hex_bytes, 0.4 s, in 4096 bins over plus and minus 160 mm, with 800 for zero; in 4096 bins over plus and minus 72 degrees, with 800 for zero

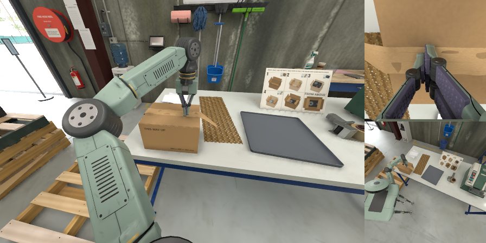R 19 281 485, 0 100 0, -99 0 12, 0. Base. Head -12 35. Camera 456, 0 57 82, 100 0 0

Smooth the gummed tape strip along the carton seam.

7AC78B7ED800800800FFF800800800800800
